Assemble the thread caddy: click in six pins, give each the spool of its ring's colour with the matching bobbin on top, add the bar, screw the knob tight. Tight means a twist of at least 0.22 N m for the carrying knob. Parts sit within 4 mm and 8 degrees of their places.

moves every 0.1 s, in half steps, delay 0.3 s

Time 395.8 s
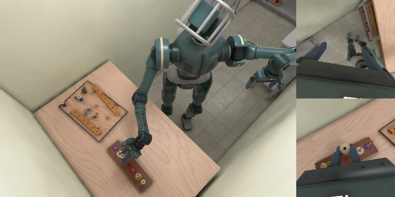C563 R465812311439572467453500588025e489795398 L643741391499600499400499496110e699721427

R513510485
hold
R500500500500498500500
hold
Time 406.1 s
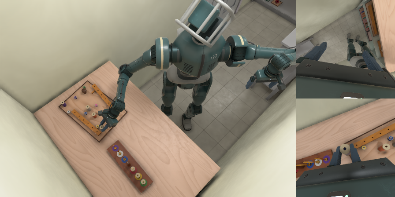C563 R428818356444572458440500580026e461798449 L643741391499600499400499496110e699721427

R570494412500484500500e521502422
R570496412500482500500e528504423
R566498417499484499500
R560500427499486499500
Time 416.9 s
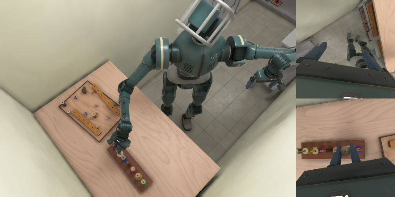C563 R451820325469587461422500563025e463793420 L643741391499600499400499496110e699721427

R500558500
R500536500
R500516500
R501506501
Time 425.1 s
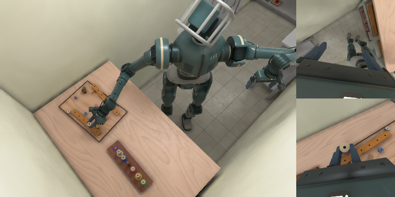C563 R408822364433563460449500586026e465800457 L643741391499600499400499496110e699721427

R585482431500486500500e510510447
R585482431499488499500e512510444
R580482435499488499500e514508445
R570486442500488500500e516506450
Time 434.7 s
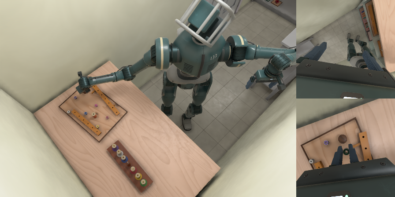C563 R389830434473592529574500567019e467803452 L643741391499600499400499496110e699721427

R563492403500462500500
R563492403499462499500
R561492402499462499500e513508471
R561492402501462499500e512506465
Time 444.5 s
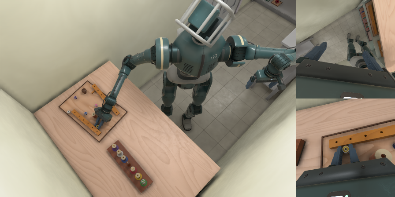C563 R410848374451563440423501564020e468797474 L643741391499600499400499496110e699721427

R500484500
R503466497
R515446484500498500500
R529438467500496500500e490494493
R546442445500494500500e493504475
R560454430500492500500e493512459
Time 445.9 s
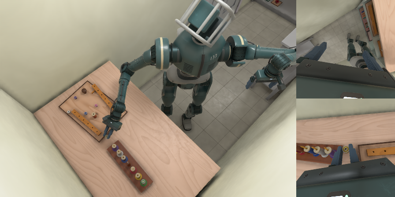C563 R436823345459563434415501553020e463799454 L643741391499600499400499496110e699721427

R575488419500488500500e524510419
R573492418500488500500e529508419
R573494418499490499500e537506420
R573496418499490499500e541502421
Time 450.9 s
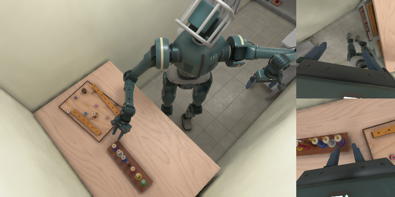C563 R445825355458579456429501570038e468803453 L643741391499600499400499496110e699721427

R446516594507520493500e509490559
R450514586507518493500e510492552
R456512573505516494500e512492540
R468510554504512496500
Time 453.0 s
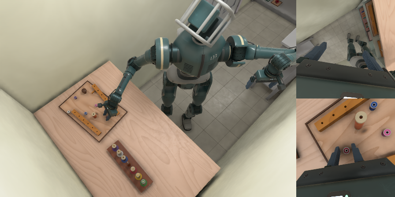C563 R424847391458587475449500586032e476803474 L643741391499600499400499496110e699721427

hold
R500500500500500500484
hold
hold
hold
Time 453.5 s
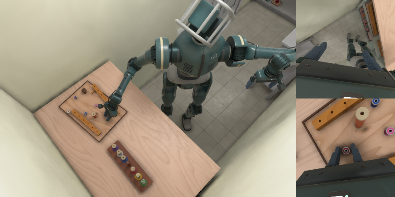C563 R424849391457587474449501586032e476803474 L643741391499600499400499496110e699721427

hold
hold
R501484499
R504466493
R517456469
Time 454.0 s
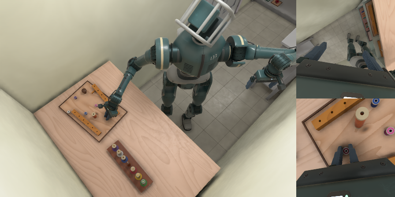C563 R424849391458587474449501586019e476803474 L643741391499600499400499496110e699721427

R532454443e485510451
R544460421e488514430
R547468411e488514417
R550470405e489512410
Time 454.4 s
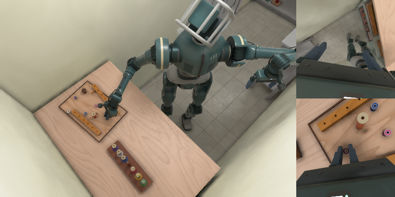C563 R427842386457587474449501586019e473803469 L643741391499600499400499496110e699721427

R551472406e495510407
R551470406e502504405
R551470406e507500405
R550472408500498500500e513498404
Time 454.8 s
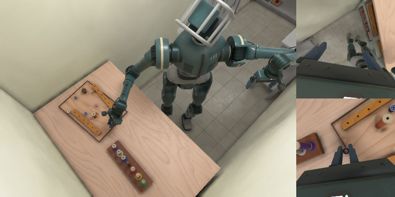C563 R437835367457587475449500586019e471806451 L643741391499600499400499496110e699721427

R551472406e520494403
R551472406e524488404
R553472408e529482405
R554472406e534478407
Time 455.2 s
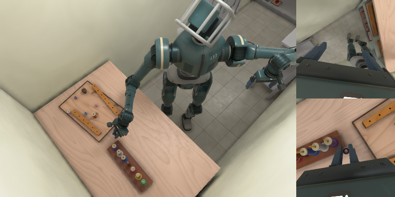C563 R448828347457587475449500586019e474805430 L643741391499600499400499496110e699721427

R551470406e539472409
R551472406e542466411
R553478405e546460415
R552490409
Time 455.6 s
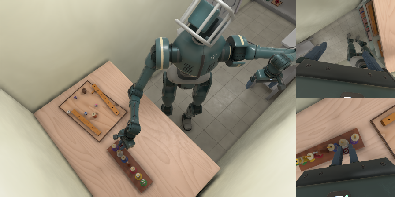C563 R459822327457587475448500586019e481800409 L643741391499600499400499496110e699721427

R546500418
R535508437
R523512459
R512510481
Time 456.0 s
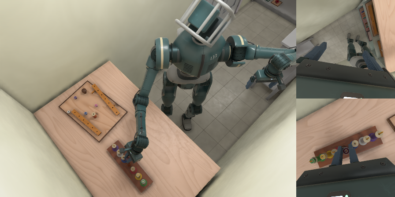C563 R470818308457587475448499586019e491791392 L643741391499600499400499496110e699721427

hold
hold
hold
hold
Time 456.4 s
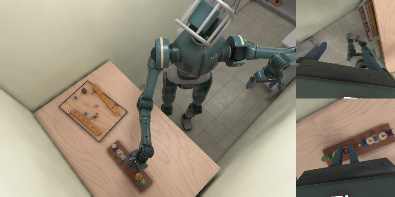C563 R474820300457586474448500585019e494788388 L643741391499600499400499496110e699721427

R497502500
hold
hold
hold
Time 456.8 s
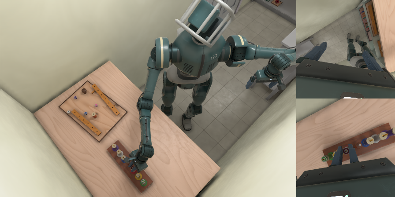C563 R474820300457587474448500585019e494788388 L643741391499600499400499496110e699721427

R500510500
R500518500500498500500
R500520500
R500518500
R500520500
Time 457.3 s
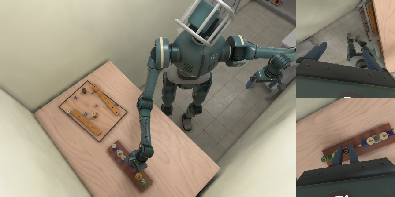C563 R474822300457587474448500585019e494788389 L643741391499600499400499496110e699721427

R500524500
R500524500
R500520500
R501512499
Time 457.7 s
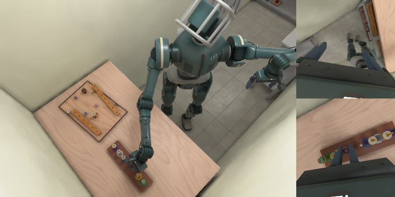C563 R474826300457587474447500585019e494789390 L643741391499600499400499496110e699721427

hold
hold
R500500500
hold
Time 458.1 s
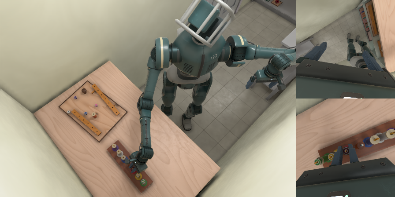C563 R474829300457587474447500585019e495790390 L643741391499600499400499496110e699721427

hold
R500500500500500500511
hold
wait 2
R506494505
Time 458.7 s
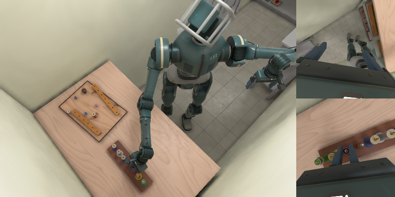C563 R474829300457587474447500585025e495790390 L643741391499600499400499496110e699721427

R516484512
R523472526
R521460546499500501500
R497464564497502503500
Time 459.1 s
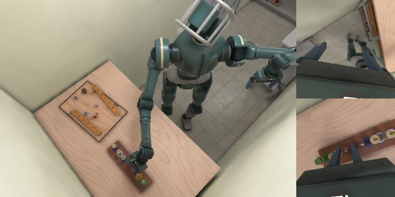C563 R475828301457587474447500585030e495791391 L643741391499600499400499496110e699721427

R456482573497502503500e461538559
R428496575499500504508e450534568
R419502575499500504500
R421500577497502506500
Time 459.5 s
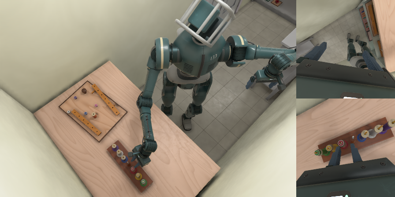C563 R476821311456585472448501585030e490798400 L643741391499600499400499496110e699721427

R422500575497502506500
R419500575497500506500
R421502574497500506500
R422504575e462502581
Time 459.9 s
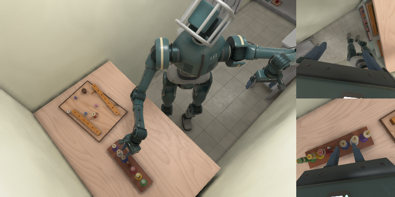C563 R459821328453583471448501585038e478803416 L643741391499600500400499496110e699721427

R422506575499500504500e471500581
R422508575497500506500e474498584
R422512575497502506500
R422514575497502506500
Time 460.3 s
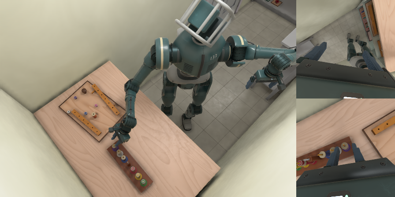C563 R443822344451582469448501585038e469803433 L643741391499600499400499496110e699721427

R423512574497500506500
R422512575496500504500e496490574
R422514575496500504500e501492568
R422516575497502506500e502490564
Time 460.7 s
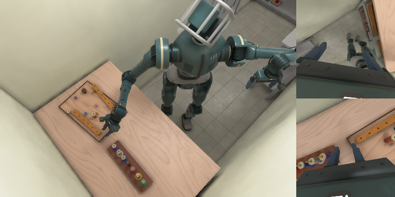C563 R426825360447579468448500586038e465801451 L643741391499600500400499496110e699721427

R423512574e502486558
R422512575499500504500e504484552
R423514574497500506500
R425514572497502506500
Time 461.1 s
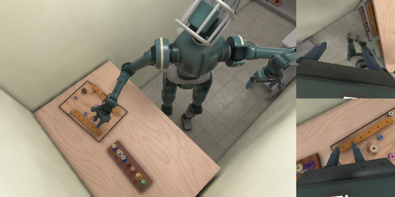C563 R409827376445576466449501586038e465799465 L643741391499600499400499496110e699721427

R430512569497502506500
R441510557
R458508541497500503500
R474502523
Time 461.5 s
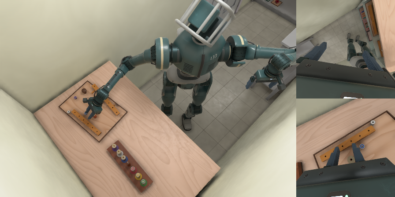C563 R393830392442574465449501586038e465795474 L643741391499600499400499496110e699721427

hold
R499500501
hold
hold
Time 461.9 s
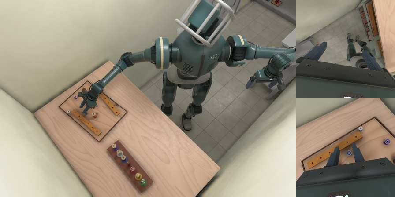C563 R385831399441572464449501586038e465793477 L643741391499600499400499496110e699721427

hold
hold
R501500499
hold
R501500499
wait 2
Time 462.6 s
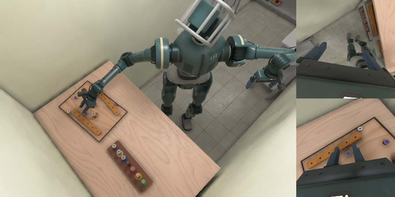C563 R385832399441572464449501586038e465793477 L643741391499600499400499496110e699721427

R500512500
R500526500
R500546500e500502500
R500556500e499500499
R501556501
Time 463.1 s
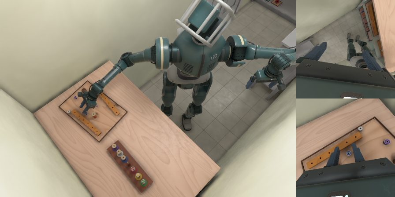C563 R385833399441572464449501586038e465794477 L643741391499600499400499496110e699721427

R501548501500500500494
R500536500
R500522500
R500510500
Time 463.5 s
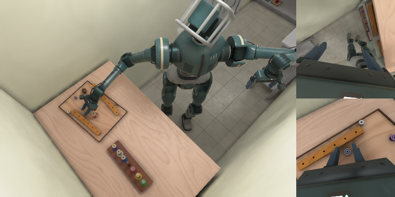C563 R385844399440572465449501586038e466795476 L643741391499600499400499496110e699721427

R500504500
hold
R500500500500500500485
hold
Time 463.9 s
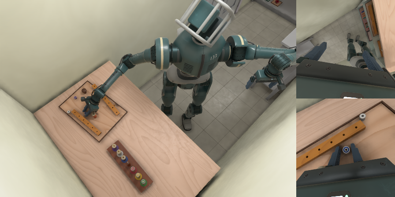C563 R385848399441572465449501586032e466795475 L643741391499600499400499496110e699721427

hold
hold
hold
R500498500500500500496
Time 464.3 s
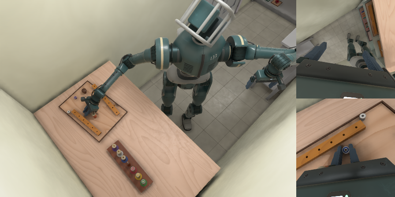C563 R385849399441572465449501586020e466795475 L643741391499600499400499496110e699721427

hold
R500500500
hold
R500498500
R500484500
R504468496
R519454479
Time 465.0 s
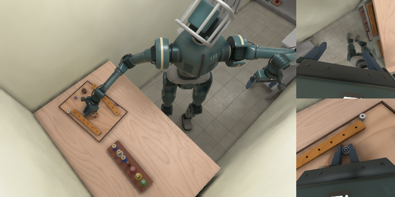C563 R385848399441572465449501586020e466795475 L643741391499600499400499496110e699721427

R536450460e502506491
R552454442e506516478
R564466428e505522467
R569474422e503522460
